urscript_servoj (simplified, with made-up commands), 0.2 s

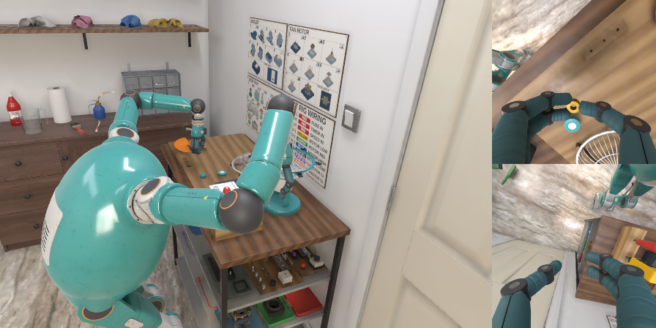R joints 141 103 -80 110 122 -115 -56, 361 -362 331, 1 0 -100, -17 99 -1, 36, tips 0 -27 145, 12 26 147, -12 26 146. L joints 99 99 -75 106 -78 85 71, 458 409 111, -1 1 -100, 75 66 0, 9, tips 0 15 129, 12 -11 131, -12 -11 131. Torso joints 413. Base. Camera -149 -1028 821, 47 76 -44, 86 -51 3
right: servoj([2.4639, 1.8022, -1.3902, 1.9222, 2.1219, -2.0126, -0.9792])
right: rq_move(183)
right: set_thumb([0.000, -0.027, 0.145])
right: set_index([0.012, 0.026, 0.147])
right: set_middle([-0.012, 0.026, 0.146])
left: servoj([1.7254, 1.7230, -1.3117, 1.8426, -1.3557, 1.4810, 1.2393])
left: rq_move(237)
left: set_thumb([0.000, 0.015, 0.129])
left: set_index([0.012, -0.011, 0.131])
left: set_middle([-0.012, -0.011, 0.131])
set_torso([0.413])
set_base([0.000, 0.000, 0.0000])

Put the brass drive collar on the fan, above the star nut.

right: servoj([2.4638, 1.8034, -1.3902, 1.9223, 2.1216, -2.0126, -0.9802])
right: set_index([0.012, 0.025, 0.146])
left: servoj([1.7253, 1.7221, -1.3120, 1.8430, -1.3564, 1.4811, 1.2404])
left: rq_move(255)
left: set_thumb([0.000, 0.013, 0.129])
left: set_index([0.012, -0.008, 0.129])
left: set_middle([-0.012, -0.008, 0.129])
set_base([0.000, 0.000, -0.0086])
